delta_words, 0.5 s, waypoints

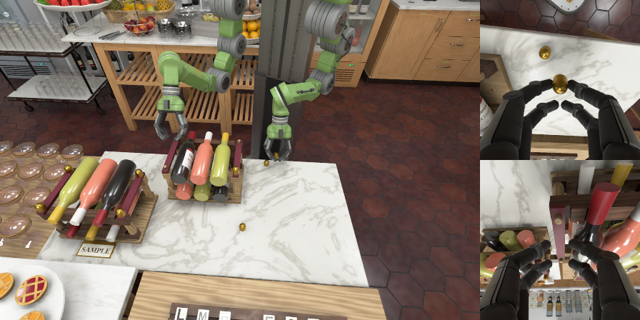R -254 600 686, -5 84 -54, 100 0 -9, 27, tips 18 -21 147, 18 21 147, -18 21 147, -18 -21 146. L 153 716 696, 0 96 -29, 100 0 1, 19, tips 18 17 146, 18 -18 146, -18 -9 143, -18 10 144. Base. Camera 809, 0 73 69, 100 0 0

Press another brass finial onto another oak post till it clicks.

R right 0 close 1t500500500i500500500m500500500r500501500 L left 70 up 90 near 5 cw 19 close 15t500493498i500509497m500502499r500497499 B500500500
